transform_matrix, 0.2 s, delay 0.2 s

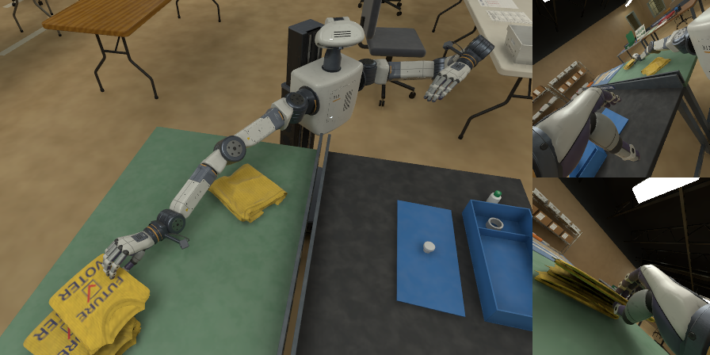R 243 -1076 863, 17 -84 -52, 10 -51 85, 14, tips 15 33 123, 21 61 124, 5 62 124, -12 60 121, -28 61 110. L 450 120 1069, -1 -39 -92, 3 92 -39, 96, tips 15 12 123, 21 -104 125, 4 -107 126, -12 -107 122, -28 -105 102. Camera 908 -1055 1769, -54 44 -71, 64 77 0
right matrix: 0.980 0.104 0.168 0.243 0.198 -0.508 -0.838 -1.076 -0.002 0.855 -0.519 0.863; gripper: 0.014; thumb: 0.015 0.033 0.123; index: 0.021 0.061 0.124; middle: 0.005 0.062 0.124; ring: -0.012 0.060 0.121; little: -0.028 0.061 0.110
left matrix: -1.000 0.029 -0.007 0.450 0.030 0.921 -0.388 0.120 -0.004 -0.388 -0.922 1.069; gripper: 0.096; thumb: 0.015 0.012 0.123; index: 0.021 -0.104 0.125; middle: 0.004 -0.107 0.126; ring: -0.012 -0.107 0.122; little: -0.028 -0.105 0.102

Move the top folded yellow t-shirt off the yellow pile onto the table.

right matrix: 0.980 0.092 0.179 0.240 0.201 -0.441 -0.875 -1.064 -0.001 0.893 -0.451 0.878; gripper: 0.000; thumb: 0.016 0.043 0.121; index: 0.021 0.053 0.122; middle: 0.005 0.057 0.122; ring: -0.013 0.060 0.121; little: -0.027 0.060 0.110
left matrix: -1.000 0.028 -0.007 0.450 0.028 0.921 -0.388 0.120 -0.004 -0.388 -0.922 1.069; index: 0.021 -0.106 0.124; little: -0.028 -0.104 0.102
